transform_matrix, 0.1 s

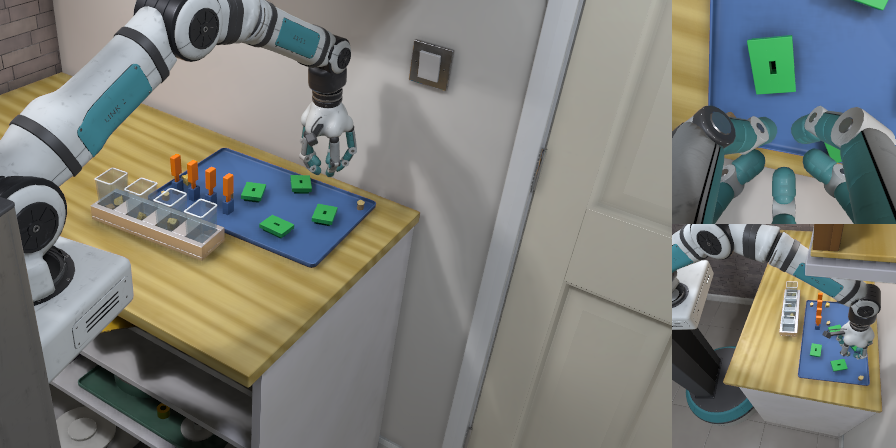R 747 -180 116, 8 -3 -100, 76 65 4, 29, tips 0 -22 147, 21 -7 146, 14 18 146, -13 18 146, -22 -7 147. Base. Camera -540 -638 894, 79 26 -56, 36 -93 8
matrix: -0.646 0.759 0.081 0.747 0.760 0.649 -0.030 -0.180 -0.075 0.042 -0.996 0.116; gripper: 0.029; thumb: 0.000 -0.022 0.147; index: 0.021 -0.007 0.146; middle: 0.014 0.018 0.146; ring: -0.013 0.018 0.146; little: -0.022 -0.007 0.147
base: 0.000 0.000 0.000

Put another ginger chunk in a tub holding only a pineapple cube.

matrix: -0.657 0.747 0.097 0.771 0.748 0.663 -0.038 -0.223 -0.093 0.047 -0.995 0.105; thumb: 0.000 -0.022 0.146; index: 0.022 -0.007 0.146; middle: 0.013 0.018 0.146; ring: -0.014 0.019 0.146; little: -0.022 -0.008 0.147
